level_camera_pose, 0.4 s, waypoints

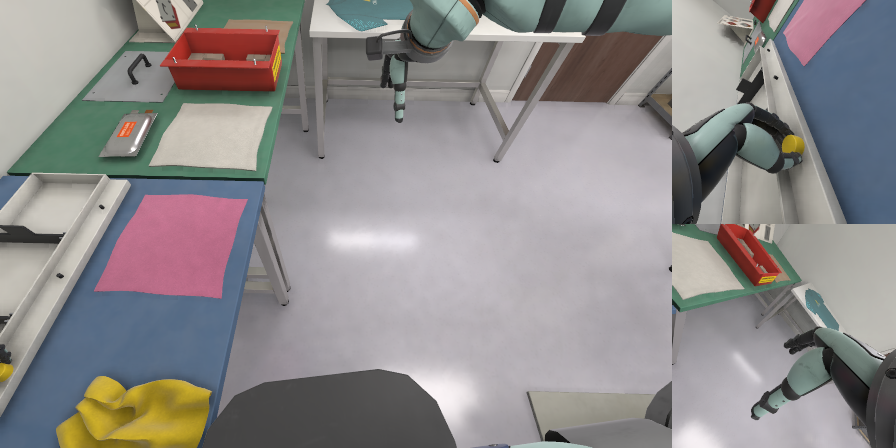R 98 283 456, 0 100 0, -10 0 99, 81, tips 13 -10 103, 18 89 104, 3 89 105. L -554 540 77, -15 99 -4, 24 0 -97, 20, tips 13 -22 104, 20 -55 106, 5 -54 105. Base. Camera 577, 1 82 57, 100 -1 0
R524571364500600500490500599081t500500500i500500500m500500500 L362635269485599496524500403020t500500500i500500500m500500500 B500500500

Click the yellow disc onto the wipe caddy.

L362635269485599496524500403036t500510500i500489500m500489500
